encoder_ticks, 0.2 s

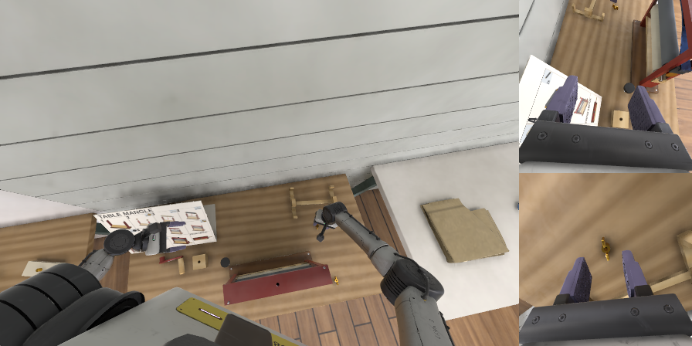R joints 37 26 -87 58 62 -56 38, 410 -229 61, -16 -1 -99, -2 100 0, 44. L joints -59 28 17 126 91 -52 92, 145 292 310, 41 -71 -57, -86 -50 0, 70. Torso joints 619. Base. Camera 212 19 1002, 34 13 -93, 35 -94 0
2469,2347,1056,2706,2757,1406,2484,44,1378,2364,2247,3484,3086,1461,3095,70,619,0,0,2048

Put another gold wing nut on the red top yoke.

2455,2364,1025,2744,2665,1494,2561,44,1378,2364,2247,3484,3086,1461,3096,70,619,0,0,2048
